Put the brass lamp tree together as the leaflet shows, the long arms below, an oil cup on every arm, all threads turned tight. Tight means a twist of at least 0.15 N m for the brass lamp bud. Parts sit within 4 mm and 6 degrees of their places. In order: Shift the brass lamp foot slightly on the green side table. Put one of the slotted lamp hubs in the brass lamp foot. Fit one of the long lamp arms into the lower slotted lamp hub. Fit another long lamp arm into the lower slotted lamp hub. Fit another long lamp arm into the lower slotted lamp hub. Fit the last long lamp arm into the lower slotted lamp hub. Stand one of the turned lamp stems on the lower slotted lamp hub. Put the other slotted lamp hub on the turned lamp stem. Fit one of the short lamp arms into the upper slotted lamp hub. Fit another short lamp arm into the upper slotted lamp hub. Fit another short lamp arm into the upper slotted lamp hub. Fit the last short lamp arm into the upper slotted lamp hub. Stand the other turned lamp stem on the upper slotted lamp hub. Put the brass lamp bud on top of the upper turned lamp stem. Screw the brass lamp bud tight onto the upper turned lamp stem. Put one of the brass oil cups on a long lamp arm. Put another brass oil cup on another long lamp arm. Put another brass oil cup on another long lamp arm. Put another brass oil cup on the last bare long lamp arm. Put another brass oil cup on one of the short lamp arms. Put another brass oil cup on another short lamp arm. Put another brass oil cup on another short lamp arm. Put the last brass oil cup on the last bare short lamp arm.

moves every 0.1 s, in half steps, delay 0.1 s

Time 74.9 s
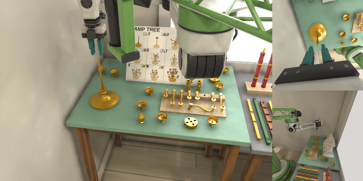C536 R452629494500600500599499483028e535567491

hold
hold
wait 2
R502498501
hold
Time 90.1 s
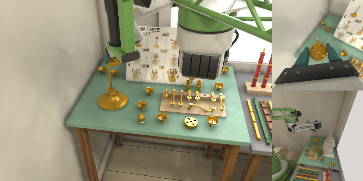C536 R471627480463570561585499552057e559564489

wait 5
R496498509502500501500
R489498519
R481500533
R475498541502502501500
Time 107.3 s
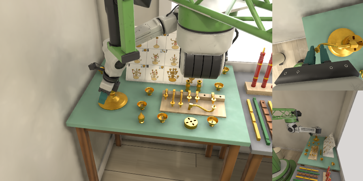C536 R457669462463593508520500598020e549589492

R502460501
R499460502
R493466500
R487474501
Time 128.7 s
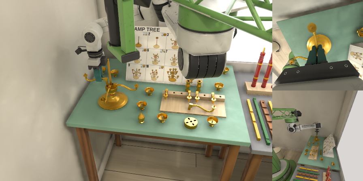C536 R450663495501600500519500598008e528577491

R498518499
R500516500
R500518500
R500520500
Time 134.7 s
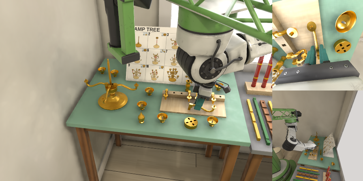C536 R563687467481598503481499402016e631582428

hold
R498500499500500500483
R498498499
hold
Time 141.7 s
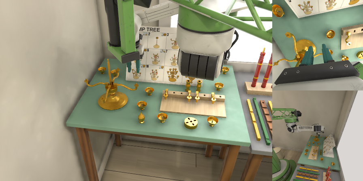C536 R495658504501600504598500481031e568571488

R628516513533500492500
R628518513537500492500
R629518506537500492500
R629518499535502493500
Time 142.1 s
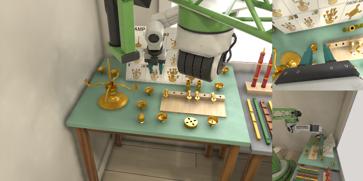C536 R522662506505596528598500480037e587564479

R627518491532502493500
R624522485527500493500
R610532488521500495500
R592540495515500496500
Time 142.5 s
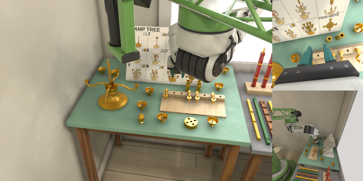C536 R548667504510587548598500480037e603562467

R561542504510500497500
R531538512506500499500e515528493
R511524513503500500500
hold
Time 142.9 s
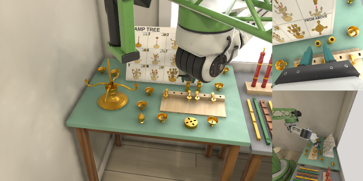C536 R559675505511584553598501480037e612568460

hold
hold
R500512507
R501526516
R504536522
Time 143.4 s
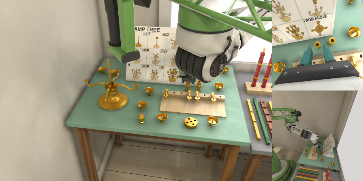C536 R559677507511584553598500479037e612570460

R505536523
R503532520
R504524515
R503512507
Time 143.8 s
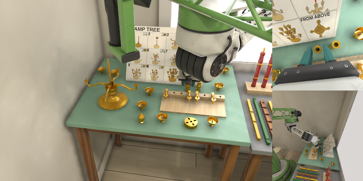C536 R560684511511584553598500480037e611576462

R500504503
hold
R500500500500502500463
Re493494507
hold
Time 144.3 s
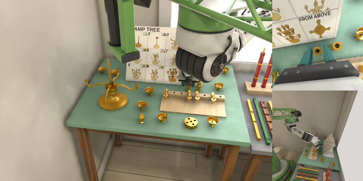C536 R560685512511584553598500479037e611578463

hold
hold
hold
hold
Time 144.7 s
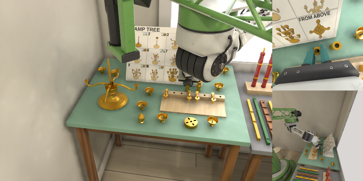C536 R560685512512584553598500479021e610577463

hold
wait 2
R500482500
R496462499
R476440495
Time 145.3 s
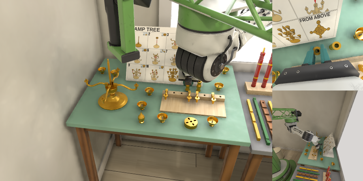C536 R560683512511584553598500479021e610576463

R451428489
R423420484e457454529
R404422480e444458541
R393426477e431466549
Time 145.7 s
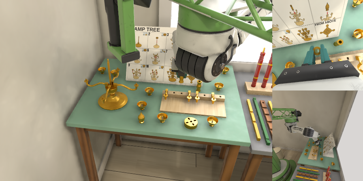C536 R548668509511584553598500479021e606567465

R390428475e422470550
R390426475e417470547
R391424476e415466540
R394422476e421478534
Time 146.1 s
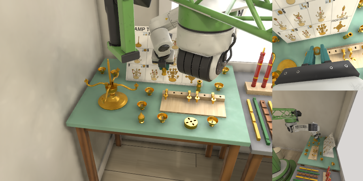C536 R526653504512584553598500479021e591560475

R395420474e427500534
R397420473
R396420470
R393424470
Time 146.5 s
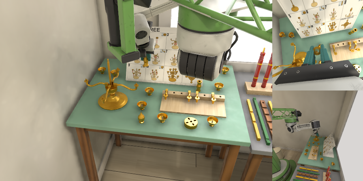C536 R504636499512584553598500479021e575557482

R392428469
R388434467
R387440466
R390458465
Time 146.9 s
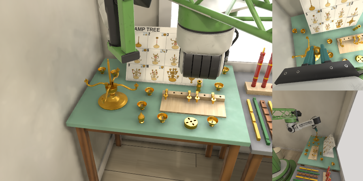C536 R481622492512584553598500479021e553551486

R398478467
R429506476
R462526488
R490524497
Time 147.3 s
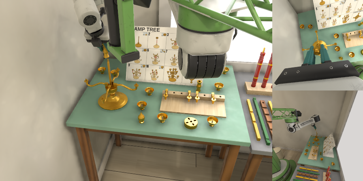C536 R463620487512584553598500478021e532550485

R498510499
hold
hold
R504500515
R508500530
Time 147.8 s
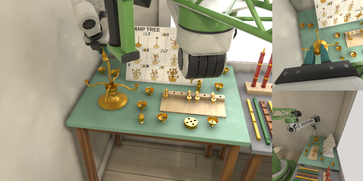C536 R462622486512584553598500479021e530552486

R509506536
R507510532
R504516518502500501500
R503518507
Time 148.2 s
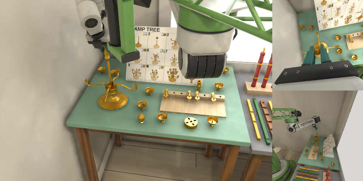C536 R464623493512584553598500479021e533553487

R500520500
R498522499
R501526498
R501532498
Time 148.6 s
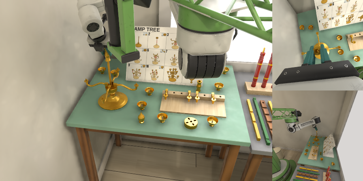C536 R464628494511584553598501479021e533556487

R500548500
R498564499
R500572500
R500574500
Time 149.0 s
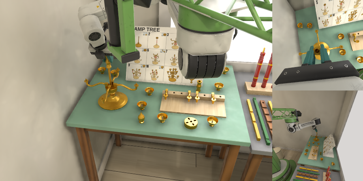C536 R464638494511584553598500479021e531561489

R500574500
R501574498
R501568498
R501558498
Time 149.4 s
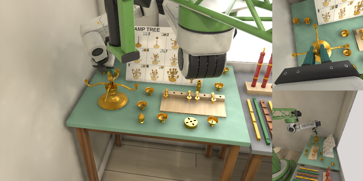C536 R464653494511584553598501479021e528571490

R498540499
R500524500
R500510500
hold
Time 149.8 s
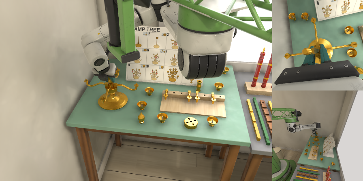C536 R464663494511584553598501479021e526577491

hold
R501500498
R501500498497500500514
R500498500
hold
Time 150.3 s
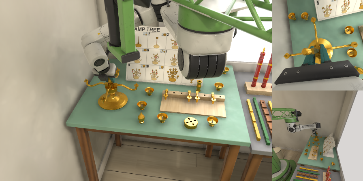C536 R464663494511584553598500479021e526577491

hold
hold
hold
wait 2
R500488493
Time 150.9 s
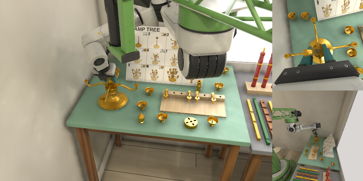C536 R464663494511584553598500479035e527577491

R497474483
R495458472
R495454462
R513470441
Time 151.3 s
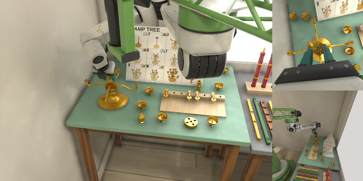C536 R463658491511584553598500479035e526575491

R534496421500500500512
R564532418
R588556433496500499522
R609566458486500502500e574530514
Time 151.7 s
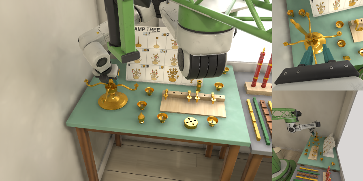C536 R470657476511584553598501479035e525574490

R620560480478500504529
R628548496468500507500
R630538500460500508517
R636530496454500509500
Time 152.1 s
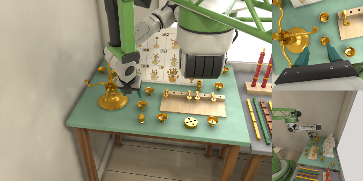C536 R494669471508591540598500479064e548579492

R634522488454500509500e702470431
R633514472460500508500e674466416
R629508454469500505500e646466410
R623506435479500505500e622470405
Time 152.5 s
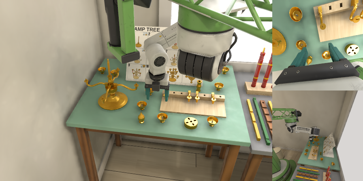C536 R521674468502599511598500479072e589574479

R615508425488500503500
R603516421
R588528425
R557538448498500499500
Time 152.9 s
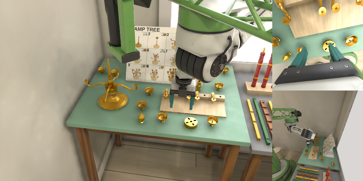C536 R545676453499600501598501479072e612569459

R527540473
R509528491
hold
hold
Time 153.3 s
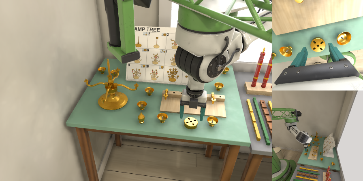C536 R553684446499600500598501479072e619574452

hold
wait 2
R500516500
R500530500
R498534499
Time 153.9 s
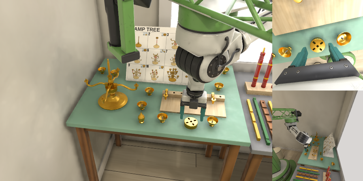C536 R553685446500600500598500479072e619576453

R498528499e506538499
R500516500e503526495
R502506501501500498500
R500500500
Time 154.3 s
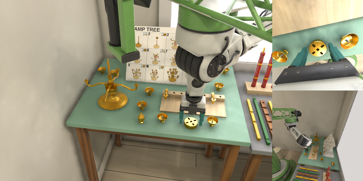C536 R553691446500600500598500479072e619582452

R498498499500500500460
R500498500500500500460
R500500500500500500460
hold
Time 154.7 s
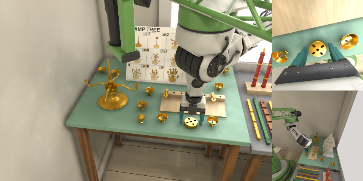C536 R553691446500600500598500479072e619583452

hold
R500498500500500500460
R500498500500500500460
R500498500500500500490
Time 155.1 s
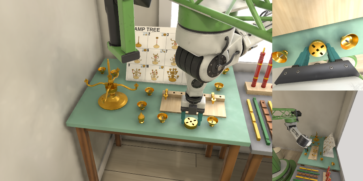C536 R553691446500600500598500479057e619583453

R500498500500500500490
R500498500500500500490
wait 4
R500482500
R494462501
R475438511
R452424522
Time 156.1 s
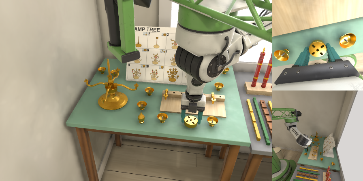C536 R553687446500600500598500479057e619580452

R426420535e447456560
R408422542e428464574
R396426549500502500500e415470577
R393428546500504500500e413476570
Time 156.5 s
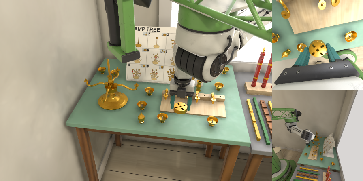C536 R539672453501600500598499479057e609571464

R393428546500508503500e412472557
R396426546500512503500
R396424546502516501500
R395422543500520500500
